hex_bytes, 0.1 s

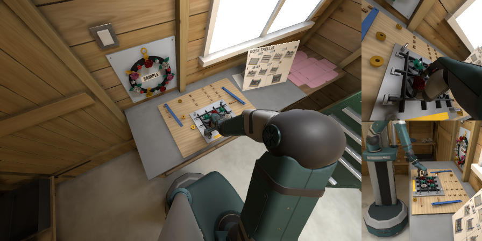R 206 723 341, 3 100 2, 3 -2 100, 23, tips 14 21 124, 15 74 126, 7 45 63. Base. Head 63 63. Camera 1585, 0 89 46, 100 0 0

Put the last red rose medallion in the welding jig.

800800800800800800BB47FF7E8801800824801800800800800800800800800
